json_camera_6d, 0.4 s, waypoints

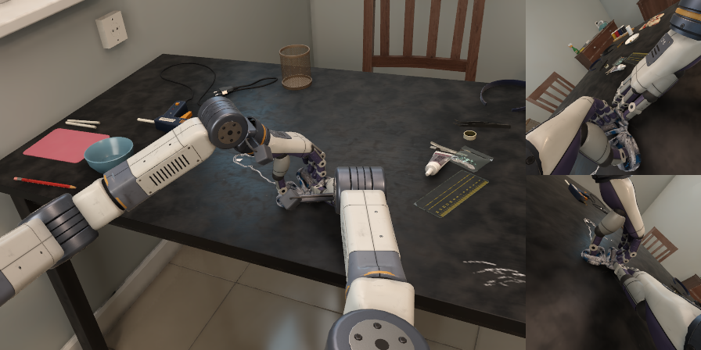R 143 91 980, 11 72 69, -2 -69 72, 28, tips 55 104 75, 26 141 100, 4 153 102, -18 145 97, -39 121 87. L 76 18 1030, 25 76 60, -85 46 -24, 58, tips 15 -11 125, 21 -83 125, 4 -83 125, -13 -84 122, -28 -86 109. Base. Camera 1371, -11 -82 -56
{"right": {"position": [0.143, 0.091, 0.980], "rotation": [-0.994, 0.096, 0.058, -0.025, -0.692, 0.721], "gripper": 0.028, "thumb": [0.055, 0.104, 0.075], "index": [0.026, 0.141, 0.100], "middle": [0.004, 0.153, 0.102], "ring": [-0.018, 0.145, 0.097], "little": [-0.039, 0.121, 0.087]}, "left": {"position": [0.076, 0.018, 1.030], "rotation": [0.460, 0.457, -0.762, -0.854, 0.464, -0.237], "gripper": 0.058, "thumb": [0.015, -0.011, 0.125], "index": [0.021, -0.083, 0.125], "middle": [0.004, -0.083, 0.125], "ring": [-0.013, -0.084, 0.122], "little": [-0.028, -0.086, 0.109]}, "base": [0.000, 0.000, 0.000]}

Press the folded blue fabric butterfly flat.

{"right": {"position": [0.143, 0.091, 0.980], "rotation": [-0.994, 0.097, 0.058, -0.025, -0.692, 0.722], "gripper": 0.029, "thumb": [0.055, 0.104, 0.075], "index": [0.027, 0.143, 0.097], "middle": [0.004, 0.153, 0.102], "ring": [-0.018, 0.145, 0.097], "little": [-0.040, 0.123, 0.085]}, "left": {"position": [0.073, 0.015, 1.027], "rotation": [0.460, 0.454, -0.763, -0.805, 0.576, -0.142], "gripper": 0.058, "thumb": [0.015, -0.010, 0.124], "index": [0.021, -0.083, 0.125], "middle": [0.004, -0.083, 0.125], "ring": [-0.013, -0.083, 0.122], "little": [-0.028, -0.086, 0.109]}, "base": [0.000, 0.000, 0.000]}
